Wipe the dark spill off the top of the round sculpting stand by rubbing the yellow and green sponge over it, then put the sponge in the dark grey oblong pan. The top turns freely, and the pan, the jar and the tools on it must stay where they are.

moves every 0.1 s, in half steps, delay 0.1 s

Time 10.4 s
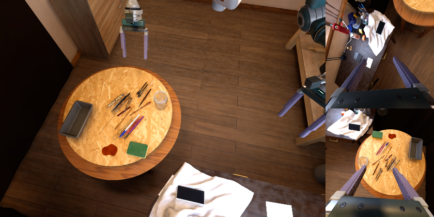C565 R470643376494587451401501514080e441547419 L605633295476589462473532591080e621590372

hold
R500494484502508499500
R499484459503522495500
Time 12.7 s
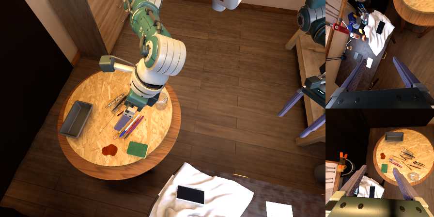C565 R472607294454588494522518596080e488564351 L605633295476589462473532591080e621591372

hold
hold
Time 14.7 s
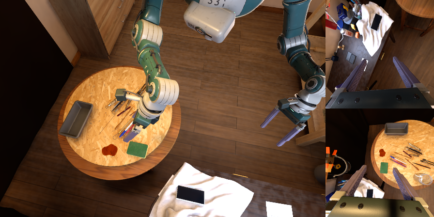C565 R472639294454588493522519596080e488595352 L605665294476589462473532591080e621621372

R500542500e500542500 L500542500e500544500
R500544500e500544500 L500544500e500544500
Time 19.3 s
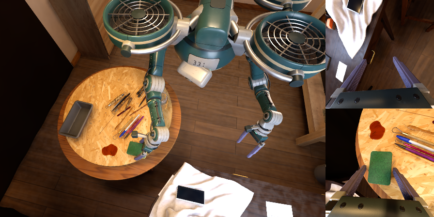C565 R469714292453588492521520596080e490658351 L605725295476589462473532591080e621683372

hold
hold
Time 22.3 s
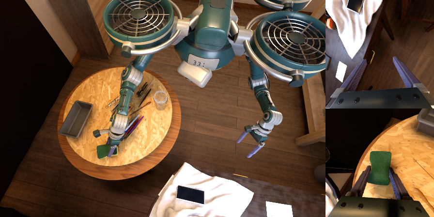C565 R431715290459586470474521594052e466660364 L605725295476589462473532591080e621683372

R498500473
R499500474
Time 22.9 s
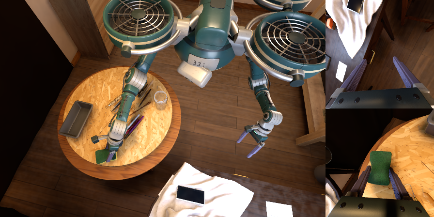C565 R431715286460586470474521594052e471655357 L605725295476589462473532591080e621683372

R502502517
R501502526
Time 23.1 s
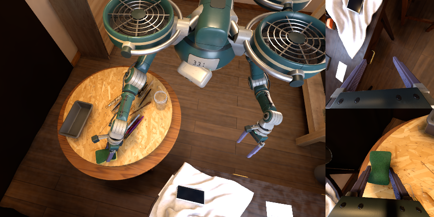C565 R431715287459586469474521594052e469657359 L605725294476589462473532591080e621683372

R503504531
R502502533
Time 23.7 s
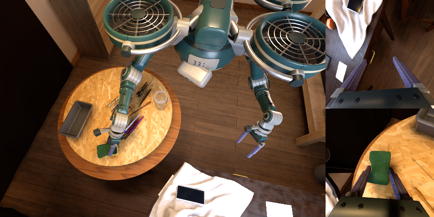C565 R432715293459586469474521594052e464662366 L605725294476589462473532591080e621683372

R498502473
R497500463
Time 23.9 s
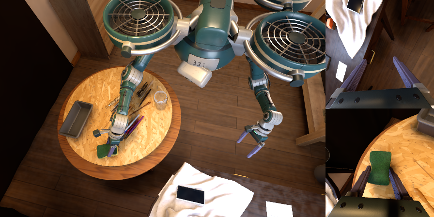C565 R431715290460586470474521594052e466660363 L605725295476589462473532591080e621683372

R498500464
R499498474
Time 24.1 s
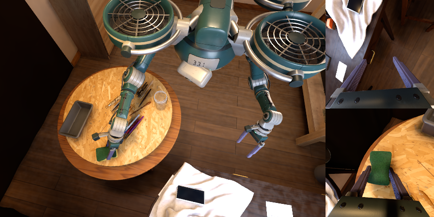C565 R431715287460586470474521594052e469656358 L605725294476589462473532591080e621683372

R498490486
R499478493
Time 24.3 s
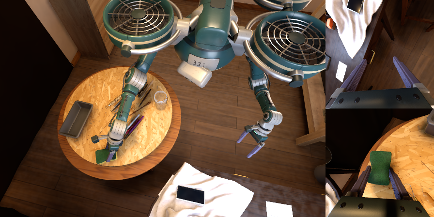C565 R431714285460586470474521594052e471654356 L605725295476589462473532591080e621683372

R500462500
R498456501
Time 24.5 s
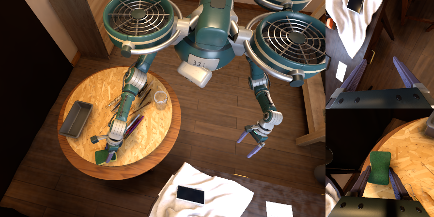C565 R431711285460586470474521594052e470654357 L605725295476589462473532591080e621683372

R498468501
hold
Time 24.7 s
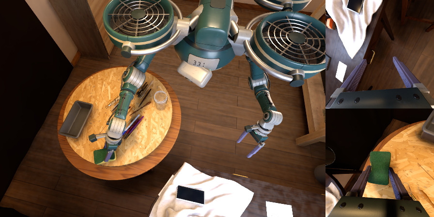C565 R431707285460586470474521594052e468654357 L605725294476589462473532591080e621683372

hold
hold
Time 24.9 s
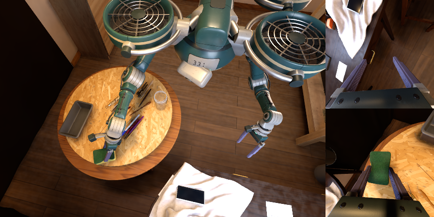C565 R431707285460586470474521594052e468653357 L605725295476589462473532591080e621683372

R505504512500508500500
R511506525500518500500
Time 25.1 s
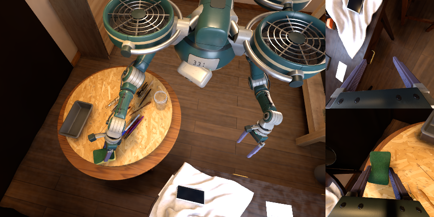C565 R431707286459586470476521595052e468654358 L605725294476589462473532591080e621683372

R514510538500524500500
R515510539500526500500
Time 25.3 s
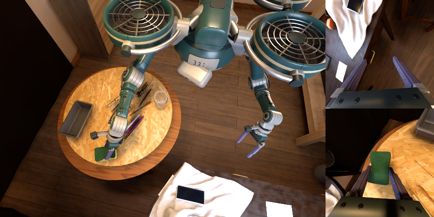C565 R433708289457586474484521596052e467657360 L605725295476589462473532591080e621683372

R514510538500524500500
R510510531500522500500
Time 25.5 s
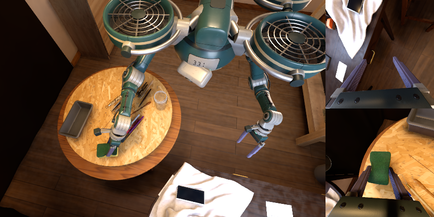C565 R435709294454586478494521597052e467660362 L605725295476589462473532591080e621683372

R506526519
R504542507502504499500
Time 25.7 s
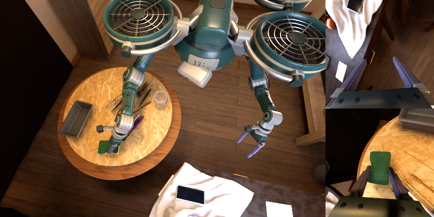C565 R435711295453586480497522598052e467661363 L605725294476589462473532591080e621683372

R501534502
R502514499
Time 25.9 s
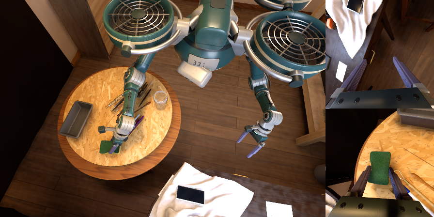C565 R435715296454586480498521598052e468662363 L605725294476589462473532591080e621683372

R502504493
R500502487
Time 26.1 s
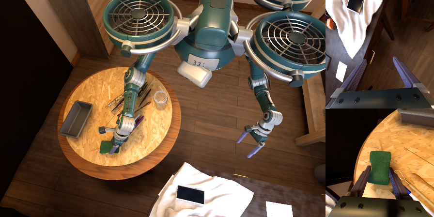C565 R435715295454586480498521598052e469662362 L605725295476589462473532591080e621683372

R500502479
R499502472
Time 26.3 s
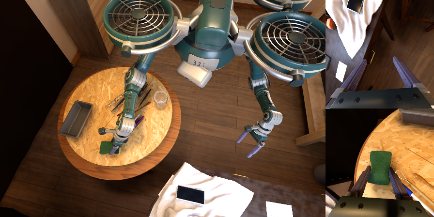C565 R435715293454586481498521598052e470660360 L605725295476589462473532591080e621683372

R501500473
R500498479
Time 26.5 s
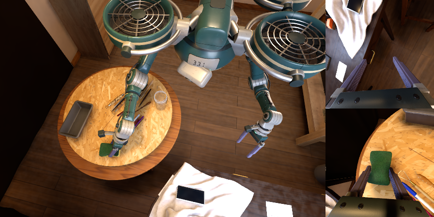C565 R435715290454587481498521598052e473657357 L605725294476589462473532591080e621683372

R501490489
R500476494
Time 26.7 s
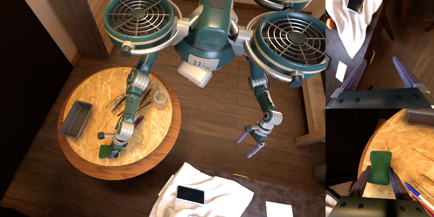C565 R435714289454587480497521598052e474655355 L605725295476589462473532591080e621683372

R500462500
R498456501
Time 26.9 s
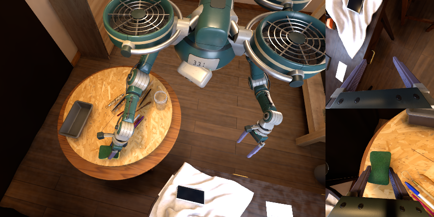C565 R435711289454586480497521598052e472655356 L605725295476589462473532591080e621683372

R498470501
hold
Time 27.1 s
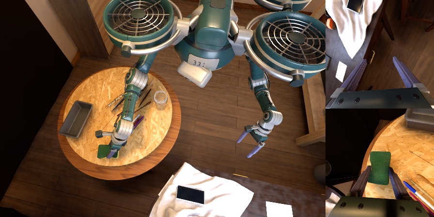C565 R435707289454586480497521598052e471655356 L605725294476589462473532591080e621683372

R500498500
hold
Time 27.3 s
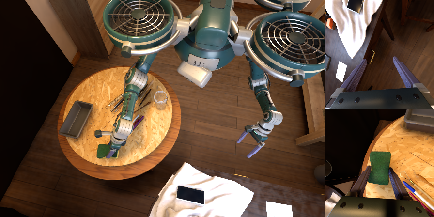C565 R435707289454586480497521598052e471655356 L605725295476589462473532591080e621683372

hold
hold
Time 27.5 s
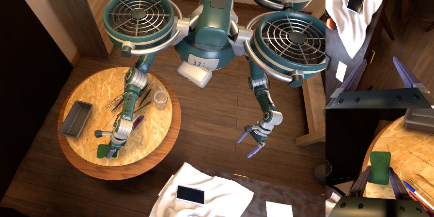C565 R435707289454586480497521598052e471654356 L605725295476589462473532591080e621683372

hold
hold
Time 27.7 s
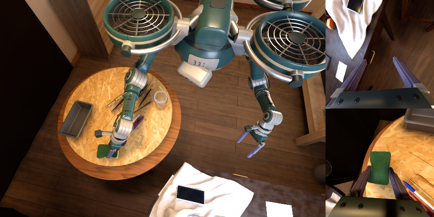C565 R435707289454586480497521598052e471654356 L605725295476589462473532591080e621683372

R486492512501492504500
R471482525502482509500
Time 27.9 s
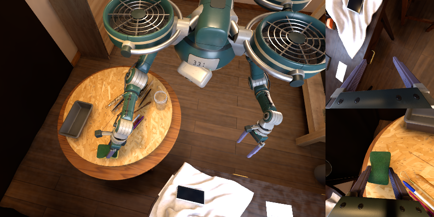C565 R433706291453586479494521598052e470655357 L605725294476589462473532591080e621683372

R456474538503474513500
R450468543504468517500
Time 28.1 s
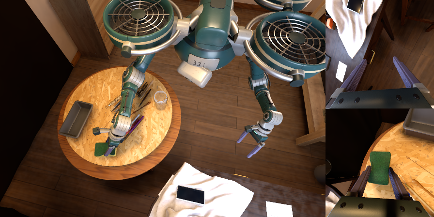C565 R430704293452584476486520597052e465658363 L605725295476589462473532591080e621683372

R448466547506466519500
R448466547506464519500
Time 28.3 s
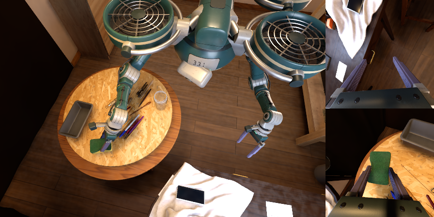C565 R423699299449581470470516594052e459659370 L605725295476589462473532591080e621683372

R448466547506464519500
R447466546506464519500
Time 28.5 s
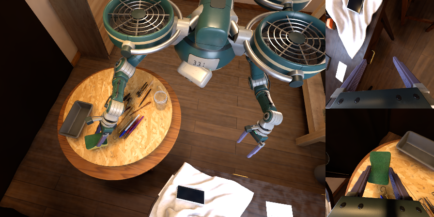C565 R419697303448578466460513591052e453659378 L605725295476589462473532591080e621683372

R448470547504466517500
R447476548504466517500
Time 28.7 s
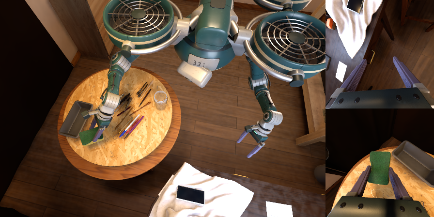C565 R413693309447575460446507584052e448657386 L605725295476589462473532591080e621683372

R448486547506464519500
R448492547506464519500
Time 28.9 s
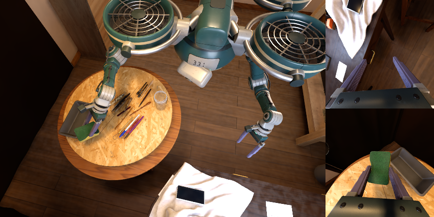C565 R407692314448572454435501576052e444653395 L605725295476589462473532591080e621683372

R450496546504466517500
R450496546504466517500
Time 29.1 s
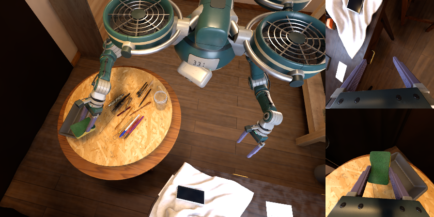C565 R404692317449570451429497570052e441647402 L605725295476589462473532591080e621683372

R450496546506464519500
R451496547506464519500
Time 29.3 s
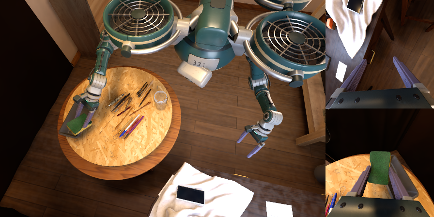C565 R398691322450568446421491561052e439640408 L605725295476589462473532591080e621683372

R451496547504464517500
R454498545504466517500
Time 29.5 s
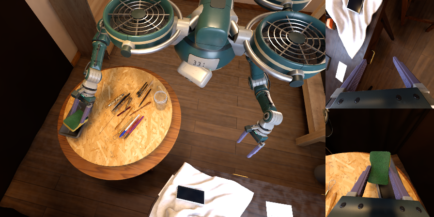C565 R392691328454565440414484548052e439631411 L605725295476589462473532591080e621683372

R459510538503470516500
R468526533503476513500
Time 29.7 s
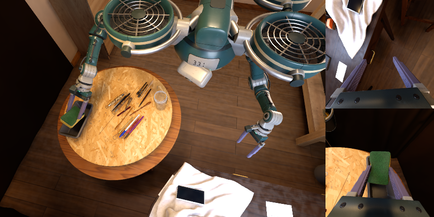C565 R389692331456564437411479541052e439626411 L605725295476589462473532591080e621683372

R479530521502484509500
R489524509501492504500
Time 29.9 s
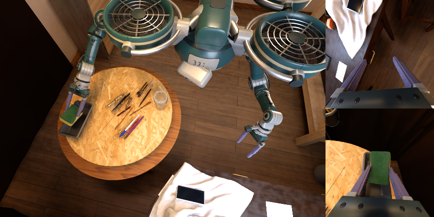C565 R387695334458563434409476535052e439626410 L605725295476589462473532591080e621683372

R496518501
R499516498
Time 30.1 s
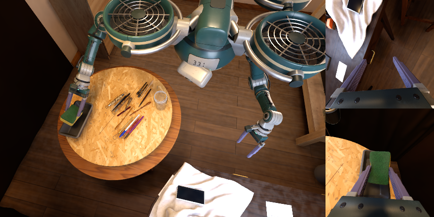C565 R386697334459563434409475534052e439628410 L605725295476589462473532591080e621683372

R502516499e498508494
R500516500e500510494 Le502502499
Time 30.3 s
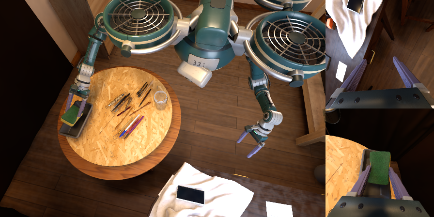C565 R386699334458563434409475534052e439629410 L605725295476589462473532591080e621683372

R500516500e499512496
R502516499e500514497 Le502502499
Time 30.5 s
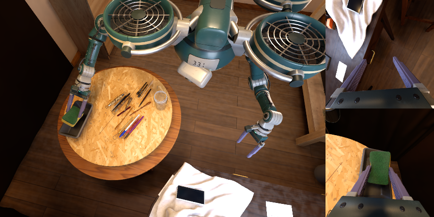C565 R386700334458563434409475534052e439630409 L605725295476589462473532591080e622683372

R502516499500498500500e500514497 Le500500500
R501516502
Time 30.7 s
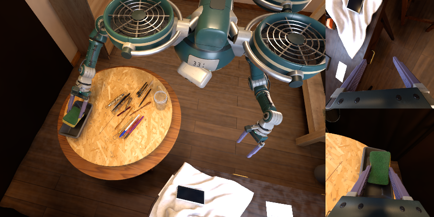C565 R386701333459563434409475533052e439631409 L605725294476589462473532591080e622683372

R500518503500498497500
R502520499e498494473
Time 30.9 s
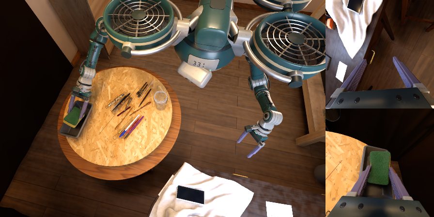C565 R386703334460563434409476533052e439632408 L605725295476589462473532591080e622683372

R515528490499498496500e499480443
R507524496500500500500e504464418
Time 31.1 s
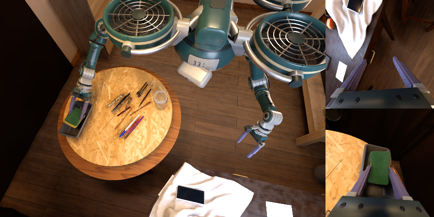C565 R388705333462564433408478531052e438630404 L605725295476589462473532591080e621682372

R487508506500506506500e506462418
R477492510499506508500e507476452
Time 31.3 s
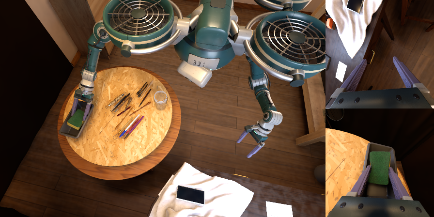C565 R387707334460563434409476533052e439626396 L605725295476589462473532591080e621683372

Re504490486
hold
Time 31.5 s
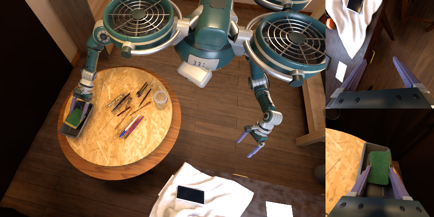C565 R386706334459562434409475533052e439625394 L605725295476589462473532591080e621683372

R500500500
R500500500500500500517
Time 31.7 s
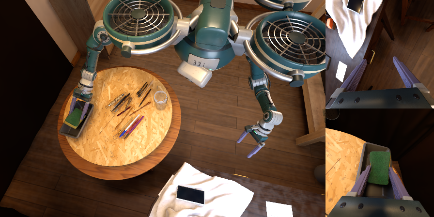C565 R386706334459563434409475533052e439625394 L605725295476589462473532591080e621682372

hold
R500500500
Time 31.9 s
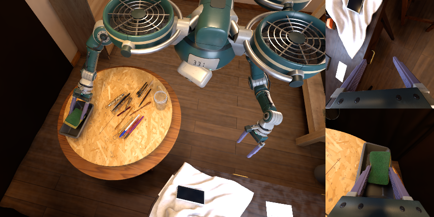C565 R386706334459562434409475533052e439625394 L605725295476589462473532591080e621682372

hold
hold
